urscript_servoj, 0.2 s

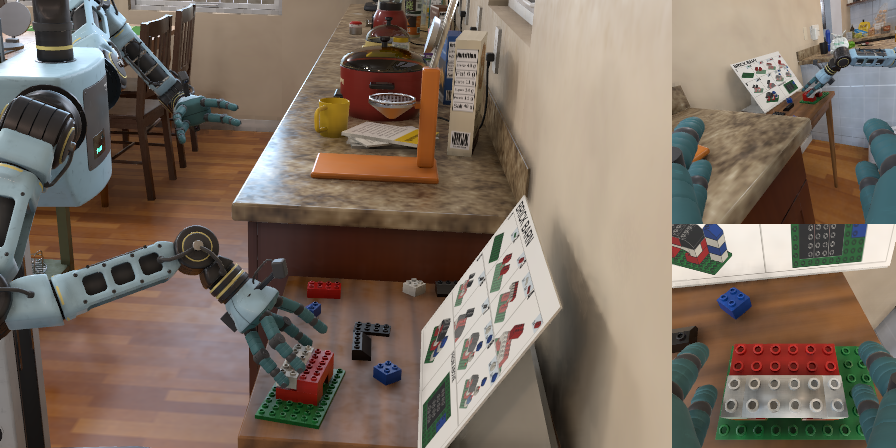R joints -21 43 6 129 10 -64 134, 473 -381 64, 72 -24 -65, -31 -95 0, 109, tips 18 -63 131, 19 62 131, -19 63 131, -19 -62 131. L joints 30 128 -80 120 23 79 117, 283 339 242, 42 -91 -7, -89 -40 -21, 112, tips 19 66 131, 19 -66 131, -19 -66 131, -19 66 131. Torso joints 632. Base. Camera 432 -1496 682, 7 94 -35, 100 -7 3
servoj([-0.3633, 0.7443, 0.1067, 2.2528, 0.1759, -1.1233, 2.3383]) # right
rq_move(7) # right
set_thumb([0.018, -0.063, 0.131]) # right
set_index([0.019, 0.062, 0.131]) # right
set_middle([-0.019, 0.063, 0.131]) # right
set_ring([-0.019, -0.062, 0.131]) # right
servoj([0.5283, 2.2272, -1.4008, 2.0864, 0.3967, 1.3752, 2.0435]) # left
rq_move(0) # left
set_thumb([0.019, 0.066, 0.131]) # left
set_index([0.019, -0.066, 0.131]) # left
set_middle([-0.019, -0.066, 0.131]) # left
set_ring([-0.019, 0.066, 0.131]) # left
set_torso([0.632])
set_base([0.000, 0.000, 0.0000])

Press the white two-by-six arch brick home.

servoj([-0.4098, 0.7849, 0.1983, 2.2821, 0.2553, -1.1299, 2.3209]) # right
set_thumb([0.018, -0.062, 0.131]) # right
set_middle([-0.019, 0.062, 0.131]) # right
servoj([0.5285, 2.2284, -1.4005, 2.0873, 0.3969, 1.3754, 2.0438]) # left
